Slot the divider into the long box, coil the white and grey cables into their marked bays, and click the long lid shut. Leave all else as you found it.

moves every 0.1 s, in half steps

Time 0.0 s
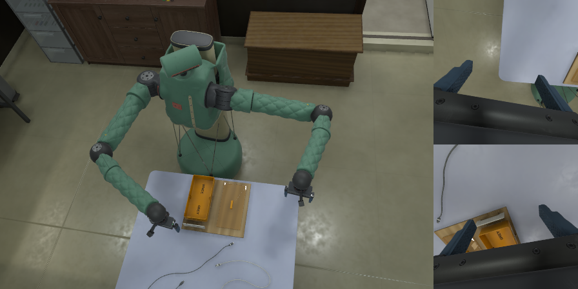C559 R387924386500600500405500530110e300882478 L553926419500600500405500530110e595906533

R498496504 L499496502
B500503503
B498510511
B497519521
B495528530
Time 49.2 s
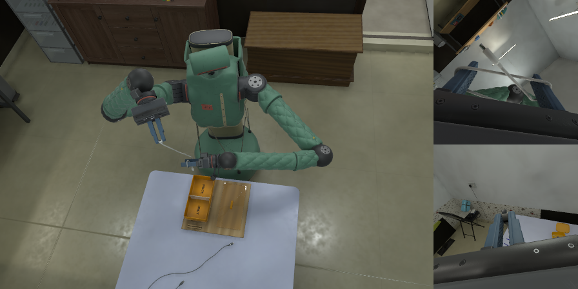C559 R427731391531530410405500468011e344809493 L413876451400500500500415448093e587909472

R502554414517510506500e558512464 L497486514407500501500
R506578405517510506500e557524458 L497488512406498498500
R512600404519510507500e554534453 L498488510404494498500
R518624408521510505500e547546447 L496486509400492497500
R523636419521510505500e537552447 L496486509402492498500
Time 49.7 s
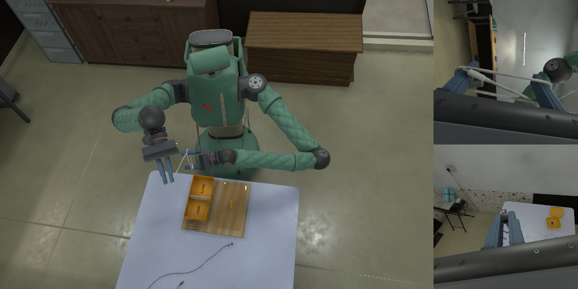C559 R431757365521547414403500476011e356814483 L413873453400500496498406533093e584915471

R528644435521508505500e529558447 L496488509405492494500
R531650448521508505500e524562448 L496488509405490492500
R532652460521508505500e522564452 L496490507407490493500
R536654469522508503500e523564454 L496490507406490490500
R538644476522508503500e528560459 L496490507412488488500
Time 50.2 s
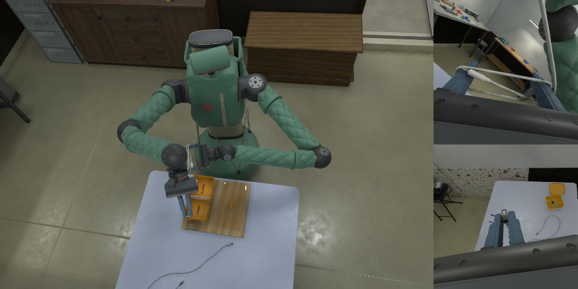C559 R440798353513564424401500484011e358828473 L413870453401500487488464592093e585911471

R539636482522508503500e531556462 L496490507417488487500
R533610489518506502500 L497492505429490487500
R527590492514504501500 L496492507441492488500
R517564496510502500500 L496494507457494492500
R511536498506502501500 L497498503473496494500
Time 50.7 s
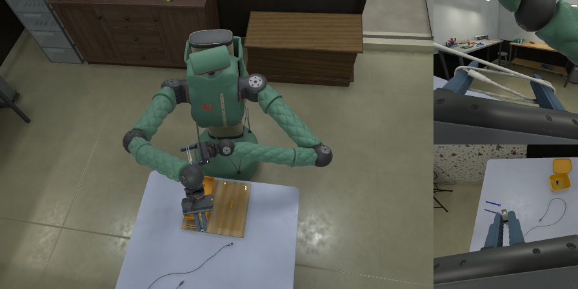C559 R448823349508574434401500488011e362839466 L413869454402500479479518596093e585906471

R506514501 L497498503
R501500502500500500500 L497496505498500500500
hold
L497498503
R498498501500500500500
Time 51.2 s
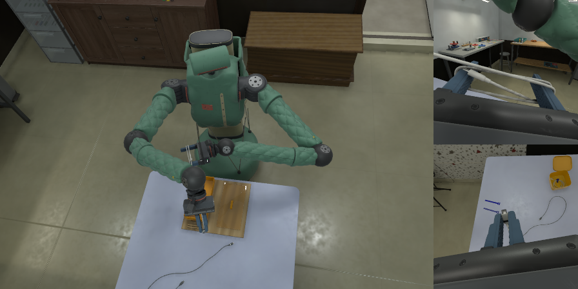C559 R448825349507575434401500488011e363839465 L413869454402500479479521596093e586905471

R496510509504502499500
R490528518508502500500 L497498503504500501500
R481552530516504502500e488524491 L497498503506500501500
R473576543526506502500e479530491 L495498503508500502500
R466592556533508501500e472542489 L496498501510500502500
